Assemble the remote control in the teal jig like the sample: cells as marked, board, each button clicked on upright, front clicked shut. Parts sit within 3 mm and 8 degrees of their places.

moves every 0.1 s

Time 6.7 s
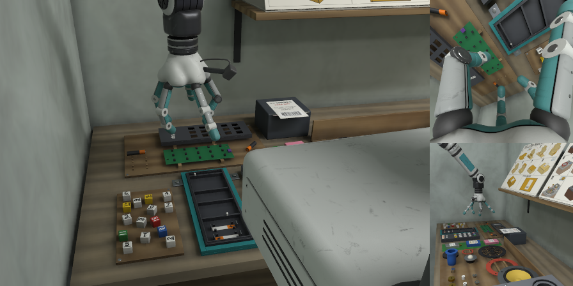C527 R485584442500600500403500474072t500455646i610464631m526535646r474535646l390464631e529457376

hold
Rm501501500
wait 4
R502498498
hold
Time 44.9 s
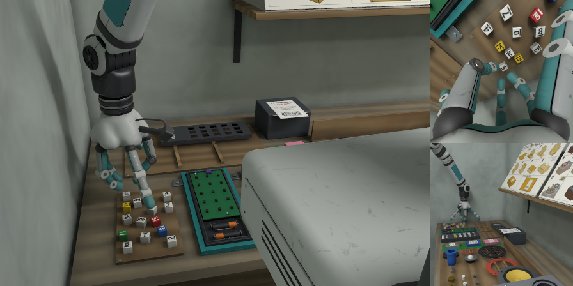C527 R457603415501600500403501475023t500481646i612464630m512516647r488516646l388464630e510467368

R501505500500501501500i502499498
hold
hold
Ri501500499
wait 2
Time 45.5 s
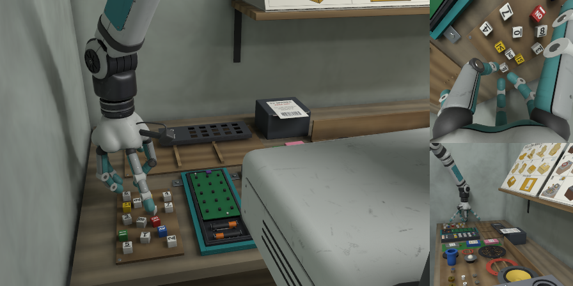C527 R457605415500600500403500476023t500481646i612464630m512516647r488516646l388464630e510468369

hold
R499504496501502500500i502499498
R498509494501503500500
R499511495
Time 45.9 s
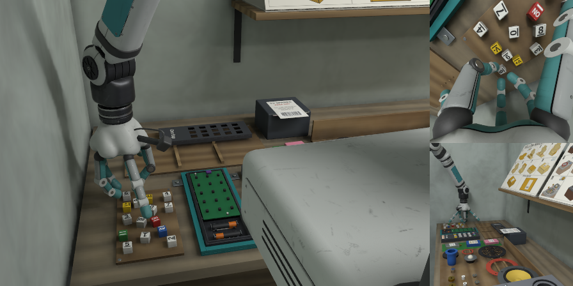C527 R456608413500600501402500478023t500481646i613463629m512516647r488516646l388464630e509469368

R500510498
R501506499
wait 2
Rt500501500m499498500r501499500
Rt500505500m497496500r503496500
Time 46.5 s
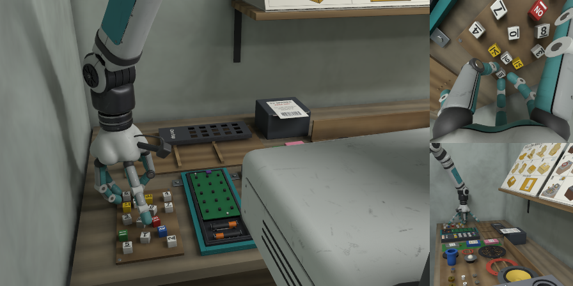C527 R456610413500600501402500478023t500481646i613463629m512516647r488516646l388464630e508471369

hold
Rt500505500m496496500r503496500
Rt500500499m496495500
Rt500503498i499500501m498497498r502498498l501500501
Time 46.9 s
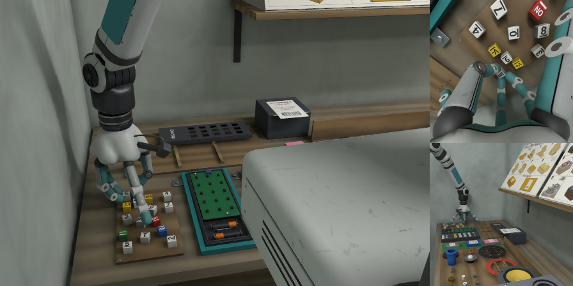C527 R456610413500600501402500478015t500485647i613463629m509513648r490513647l388464630e508471369

R501498500i497501503l504501503
R501492500i496501504m500499498l505502504
R503484499r500499500l505502504
R512479499i497501502m500498499
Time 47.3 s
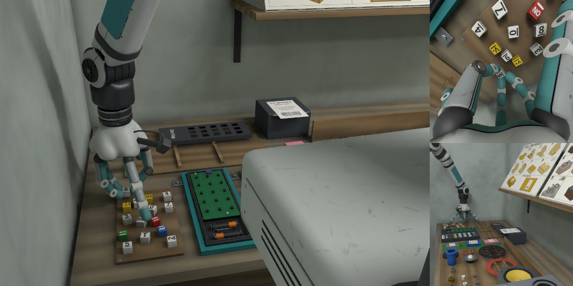C527 R456607413500600501402500478014t500485646i610464632m509512647r492512646l392465633e509468368

R524478500
R538483502i498501502r500498499l502501502
R549490503i496502503l502501502
R554496503
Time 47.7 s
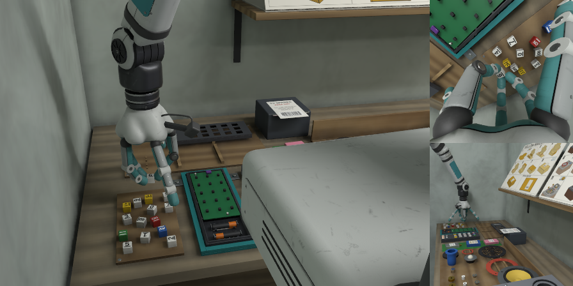C527 R472600414500600501402500478014t500485646i607465634m509512647r491512646l395466635e518458368

R555499502i498501501m500497499l502500502
R555500502i499500501
R552500502
R544502502r499498500l500500499
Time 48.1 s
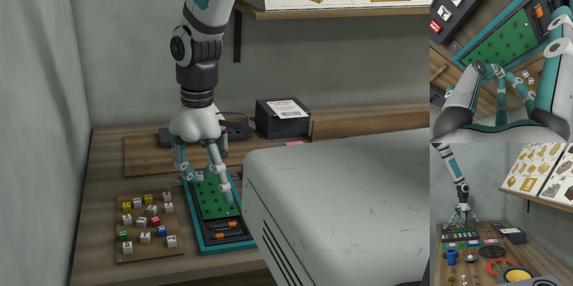C527 R495600416499600501402500478014t500485646i604466636m509512647r491512646l396466637e529452370

R535505501
R522508500
R510510500m498499499r502498499l499500500
hold
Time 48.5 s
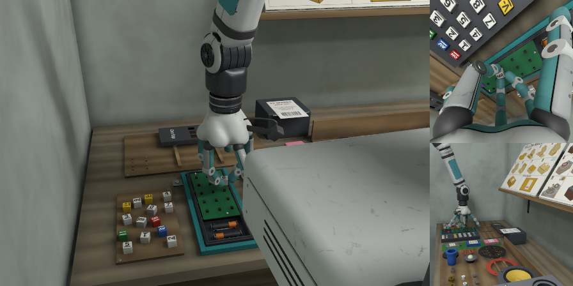C527 R506603417500600501402500478014t500485646i604466637m509511646r489512647l396466636e533453373

R501501499
hold
hold
R501499500r503498498l499500499
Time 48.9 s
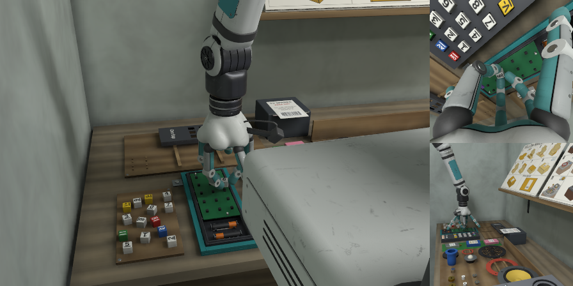C527 R506604417500600501402500478014t500486646i603466637m509511646r489512647l396466636e533453373

hold
hold
Rm498500499r503498498l501500501
hold
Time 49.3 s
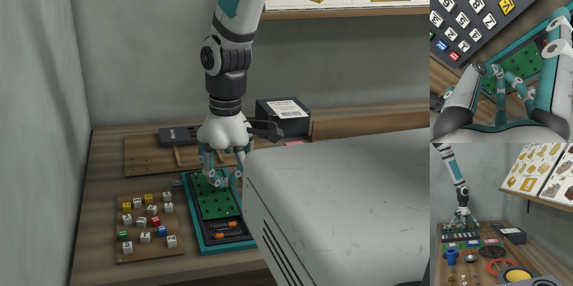C527 R506605417500600501402500478013t500486646i603466637m509511646r490512647l395466636e532453374

hold
Rl499500499
R501499500m499500500l498499498
R499499506
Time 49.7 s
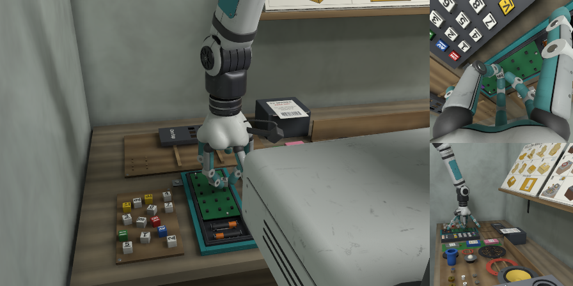C527 R506604417500600501402500478013t500486646i603466637m508511646r490512646l395466636e532453374

R497499513500501500500l501500500
R495499522500506500500
R493499530500513500500
R490499536500524500500
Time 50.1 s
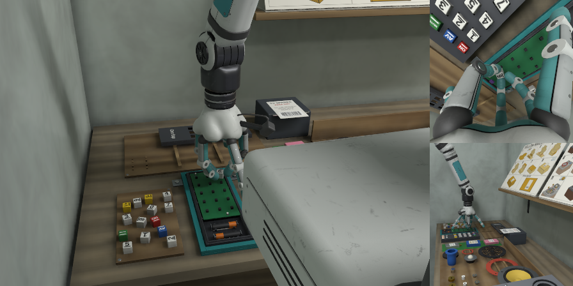C527 R503604425500600500401500485013t500486646i603466637m509511646r490512646l396466636e532457377

R489499540500532500500
R490500542501535500500
R490502540501534500500
R491505533501526500500
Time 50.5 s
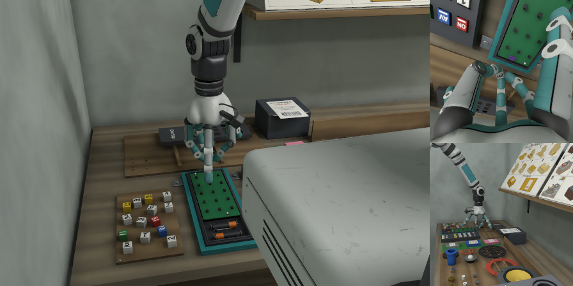C527 R497605445501600500408501539013t500486646i603466637m509511646r490512646l396466636e530467384

R494509525501518501500
R497510514500509501500
R500509504
R501505499501500500500
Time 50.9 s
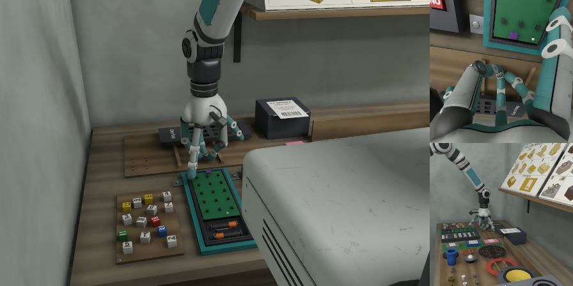C527 R495610452501600500415501553013t500486646i603466637m509511646r490512646l396466636e529474389

hold
R501499499
hold
Rt500501500r502498499
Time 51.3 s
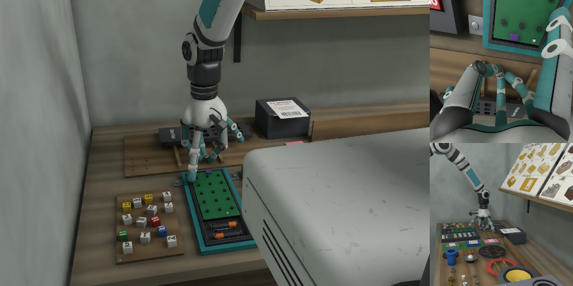C527 R495610452501600500415500553013t500486646i603466637m509511646r490512646l396466636e529474389

Rr501499500
Rt500499500m500501500r500501500
Rm501501500
Rt500499500r499501500
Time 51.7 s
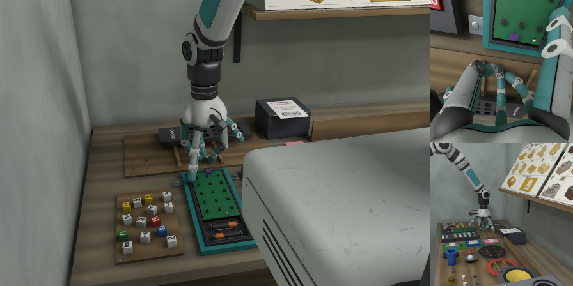C527 R495610452501600500415500553015t500485646i603466637m509512646r490513647l396466636e529474389

Rt500498500m501502500r499501500
Rt500497500m502502500r498502500
Ri503499497m502503500r499502500l497499498
Rt500498500i506498495l494498496
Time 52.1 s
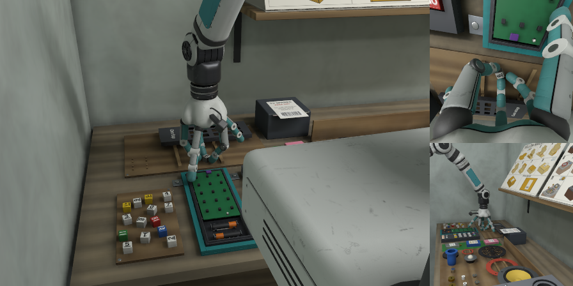C527 R495610452501600500415500553020t500482646i604466637m510514646r489515647l396466636e529474389

Ri507498494l493498495
Ri506498495l495499496
R501497500
R501494500i503499498l498499498
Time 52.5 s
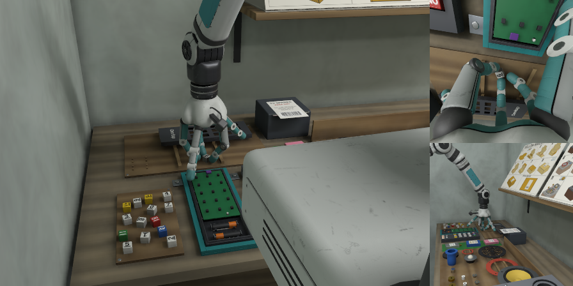C527 R495610452501600500415500553022t500481646i611464631m511515646r489515647l388464631e529474389

R501488499
R500483496
R495481485500497500500
R490482472500494500500
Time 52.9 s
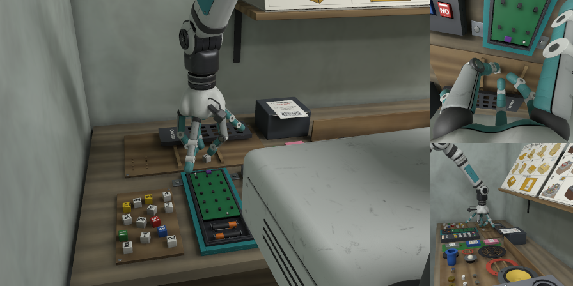C527 R494603448501600501414500551022t500481646i611464631m511515646r488515647l387463629e529469385

R484488459500490500500i502499498
R480494451499487500500
R479497447499484500500
R479498447500482501500
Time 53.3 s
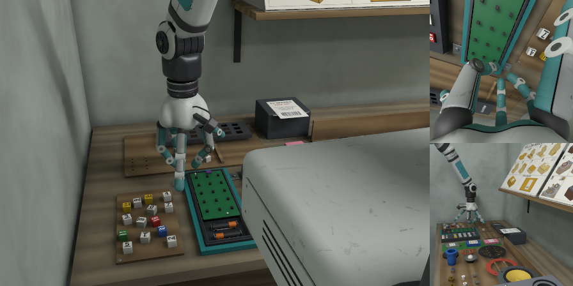C527 R486601429501600500406501534022t500481646i613463629m511515646r489515647l387463629e525460375

R479499447499481501500
R479499447499481500500
R479499447499481500500
R479499448499481500500
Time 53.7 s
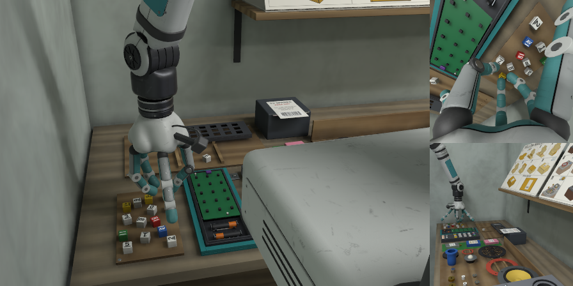C527 R475601402501600500400501502022t500481646i613463629m511515646r489515647l387463629e519454364

R479500448500483500500
R480500450500486501500
R483502456499489501500
R486504465499492500500
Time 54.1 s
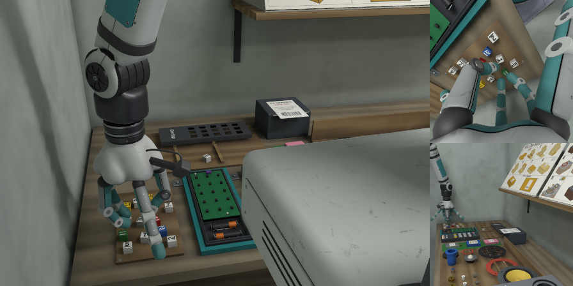C527 R467602381500600500402500481022t500481646i613463629m511515646r489515647l387463629e513452353

R492507478499496500500
R497509490
R500506497
R501502499500499501500
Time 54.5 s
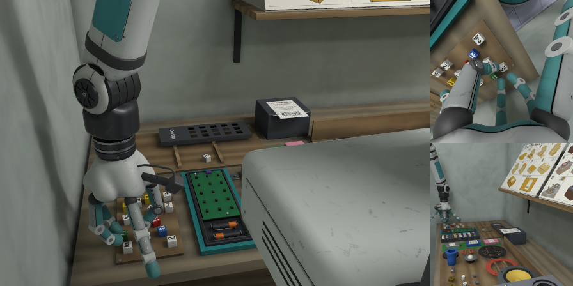C527 R465605377501600500402500479022t500481646i613463629m511515646r489515647l387463629e510454351

hold
R501499499500500500500
hold
R501499500
hold
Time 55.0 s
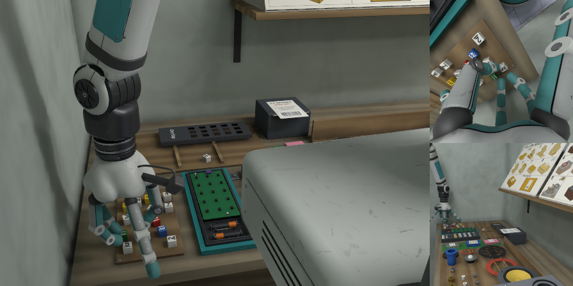C527 R465605377500600500402500479022t500481646i613463629m511515646r489515647l387463629e510454352

hold
hold
R500504497
R499509495
R500511497
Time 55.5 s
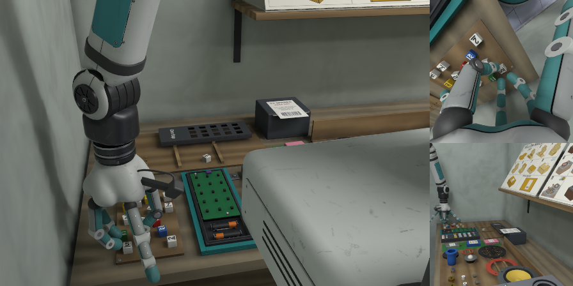C527 R465607376500600500402500479022t500481646i613463629m511515646r489515647l387463629e508456352

R501511499
R501506500
R501501499
hold
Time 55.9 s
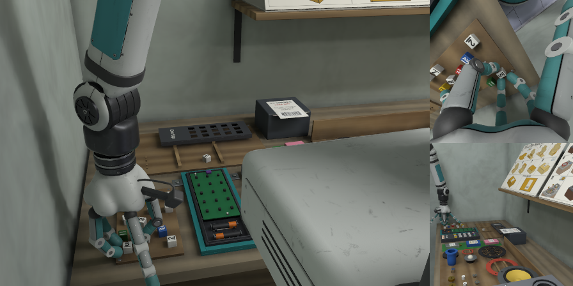C527 R464610376500600500402500479022t500481646i613463629m511515646r489515647l387463629e507458353

hold
Rt500501501r501498500
Rt500504501m497497501r503496500
Rt500505500m497497500r503496500
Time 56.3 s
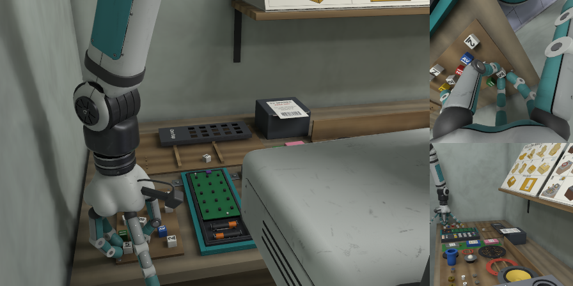C527 R464610376500600500402500479018t500483647i613463629m510514647r490513647l387463629e507458352

Rt500506500m497496500r504495500
Rt500501499m497495499r501499499
Rt500503498i499500501m499498499r502497498l501500500
R501498500t500504497i497501503m498498498l502501502
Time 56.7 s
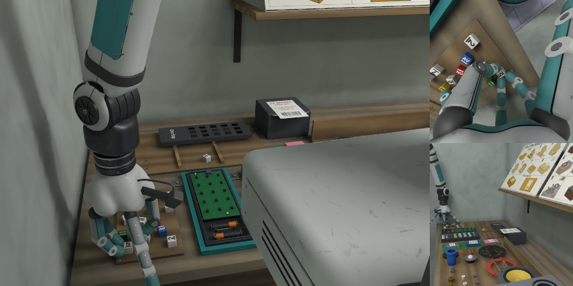C527 R464610376500600500402500479015t500484647i613463629m509512647r491512647l388463630e507458352

R501491500i496501504m499499498l503501503
R503484501l506502505
R510479508i497501502m499498499l504501503
R518478518
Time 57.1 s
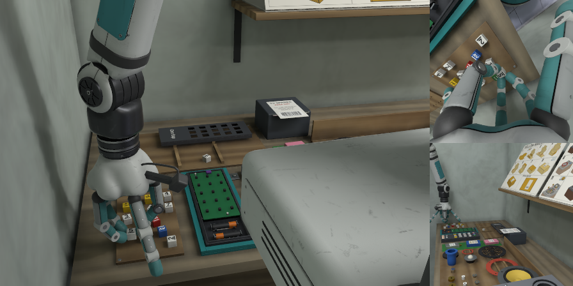C527 R467603379500600500402500479015t500485647i608465633m509513647r491512647l393465634e511454352

R528484529i498501502l503501502
R536491536i496502503
R540496540
R540499541i498501501
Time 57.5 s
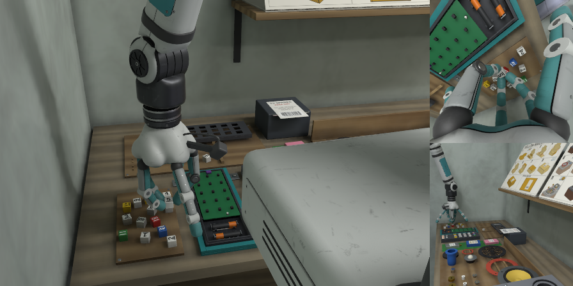C527 R482600396500600499402500479015t500485647i604466636m509513647r491512647l396466636e520450359

R539500540t500503499i499500501
R537500538
R532502533
R526505526
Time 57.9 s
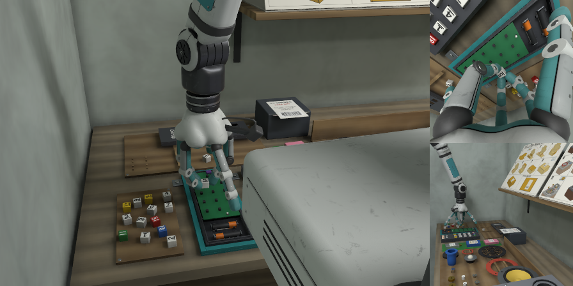C527 R497601412500600499402500479015t500485647i604466637m509513647r491512647l396466636e529451369

R517509515
R508510506
R502506501
hold
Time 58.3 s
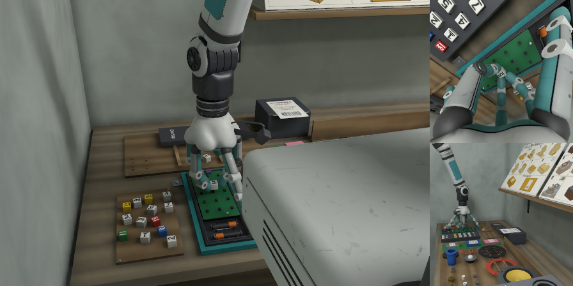C527 R500605415500600500402500479015t500485647i603466637m509513647r491512647l396466636e530454373

R501499499
hold
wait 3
R500501500500499500500
R500503501500498499500
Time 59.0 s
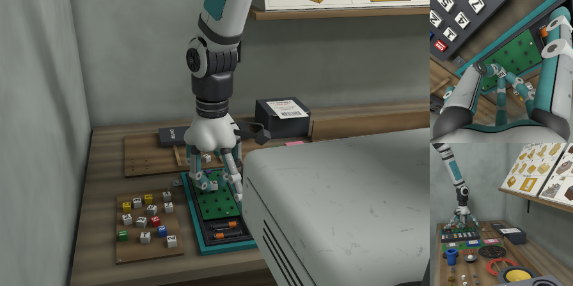C527 R500605415501600500403500478015t500485647i603466637m509513647r491512647l396466636e529454373

R501504501
R501503500
R501502499
R501501499
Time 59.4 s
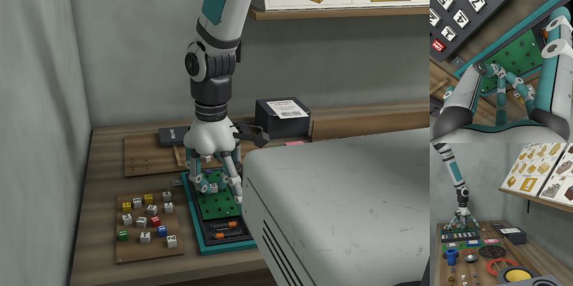C527 R500607416501600500403501477015t500485647i603466637m509513647r491512647l396466636e528456374

Rr500497498
R501500500
hold
hold
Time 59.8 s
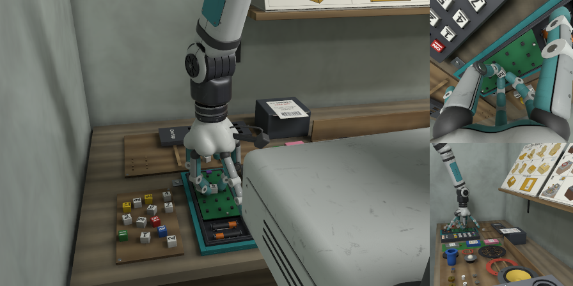C527 R500607416501600500403501477015t500485647i603466637m509513647r490512646l396466636e528456374

hold
Rt500502499m500499500r501499500
Rt500501500m500499500r501500500
Rt500499500m500501500r500501500
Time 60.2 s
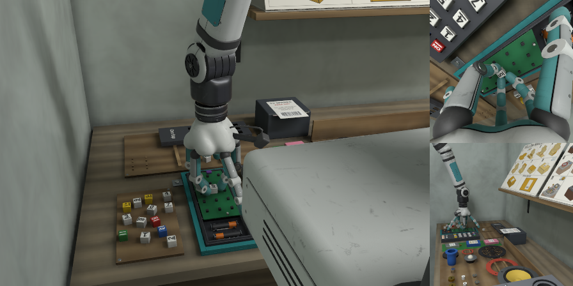C527 R500607416501600500403501477016t500484647i603466637m509513647r491513647l396466636e528456374

Rt500499500m500501500r499500500
Rt500499500m501501500r499501500
Rt500498500m501501500r499501500
hold
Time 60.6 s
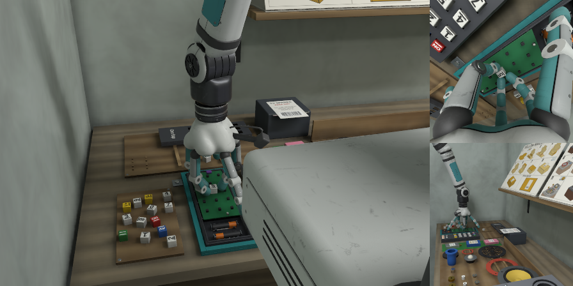C527 R500607416501600500403501477019t500482647i603466637m510514647r490514647l396466636e528456374

Ri504499497l497499497
Ri506498495l494498495
Ri507498494l494498495
R501498499t500500499i506498495l494498496
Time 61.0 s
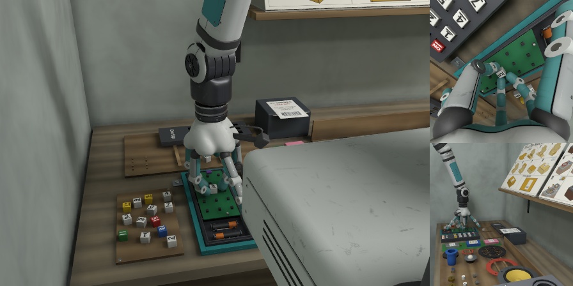C527 R500607416501600500403501477020t500482647i608465633m510515647r489514647l391464632e528456374

R501496499
R501494499i502499498
R501491499
R501492499
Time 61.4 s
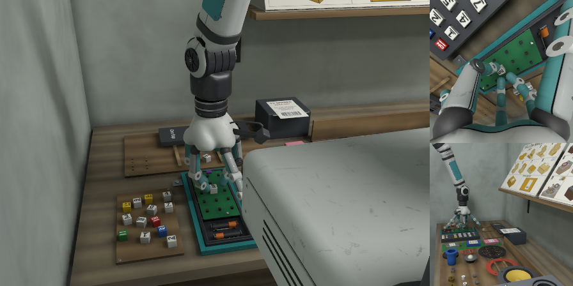C527 R500604416501600500403501477020t500482646i612463630m510515647r489514647l388463629e529455373

R501495500i501500499
R501498500
hold
hold
hold
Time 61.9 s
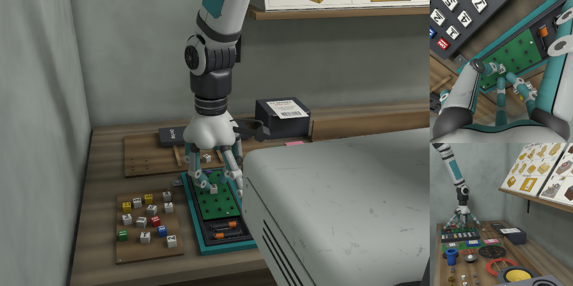C527 R500604416501600500403501477020t500482646i613463629m510515647r489514647l388463629e529454372

R494498498499500505500
R489498496498500510500
R493500497499500508500
R499502499
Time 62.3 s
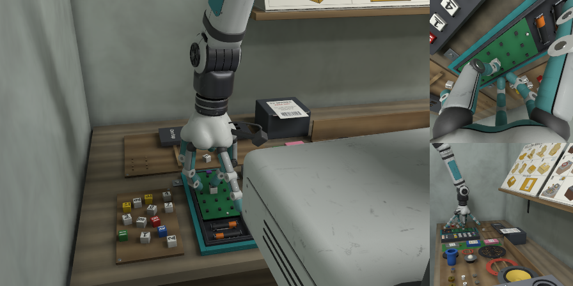C527 R496604415492600498403491477020t500482646i613463629m510515647r489514647l388463629e530454373

R501502499500498500500
R501502499500496500500
R501504499
R501506499500499500500
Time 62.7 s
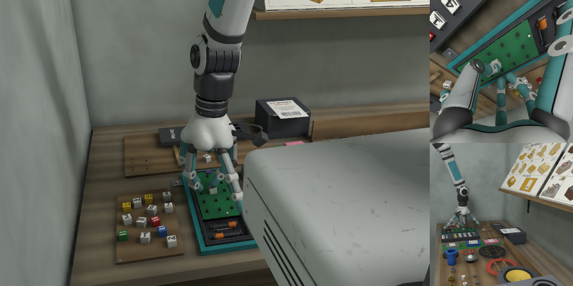C527 R496605415492600498404492473018t500484645i613463629m510515647r489514647l388463629e530454373

R501506499t500498502
hold
Rt500495504
hold
R500504499t500492504m501501499r499502499
R500499499t500491504r499502500
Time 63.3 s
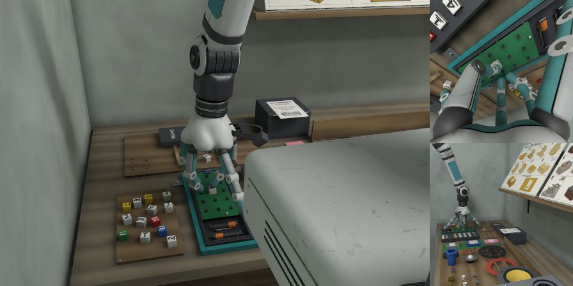C527 R496605415493600498404492473018t500485645i613463629m510515647r489514647l388463629e530455373

R500494498499499501500t500490504m501501500
R497491496499497501500t500491503
R492489493500494500500t500498501
R483491486501484499500t500503499
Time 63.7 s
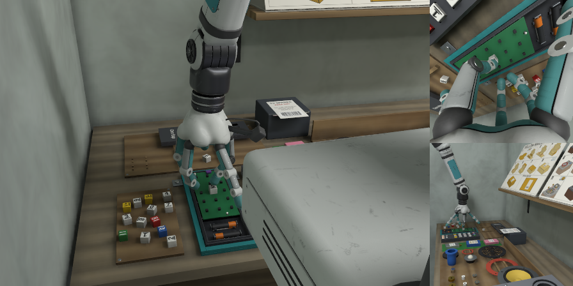C527 R494602413492600497406492468026t500475649i613463629m511516647r488516647l388463629e530453371

R474495480501473499500t500505498
R470497479501466498500
R470499479502462498500
R471499479502460499500
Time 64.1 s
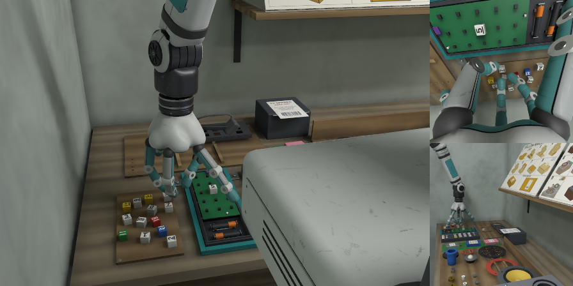C527 R483601406497600496426495433023t500480647i613463629m511516647r488516647l388463629e522453365

R472500477502461499500
R472502478503466499500
R473504480502473499500
R483507487501484500500
